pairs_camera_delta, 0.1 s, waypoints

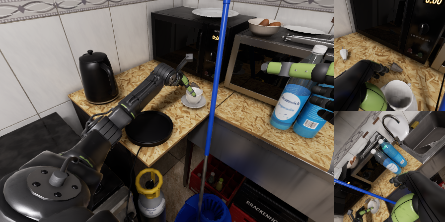R 192 -49 257, -32 -33 89, 92 12 38, 96, tips 15 -12 123, 21 106 124, 4 106 125, -13 107 122, -28 104 102. L 106 -109 823, 64 50 59, 21 63 -75, 96, tips 15 13 123, 21 -105 124, 4 -106 125, -13 -105 122, -28 -102 103. Camera 527, 0 -78 -63

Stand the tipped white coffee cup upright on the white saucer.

R: position x=+1 y=+0 z=+0 rotation rx=+0.1 ry=+0.0 rz=+0.0 | L: position x=-21 y=-35 z=-35 rotation rx=-0.1 ry=+0.0 rz=+0.1 thumb thumb_x=+0 thumb_y=-1 thumb_z=+0 index index_x=+1 index_y=+0 index_z=+0 middle middle_x=+0 middle_y=+0 middle_z=+0 ring ring_x=+0 ring_y=-2 ring_z=-1 little little_x=+0 little_y=-1 little_z=-1
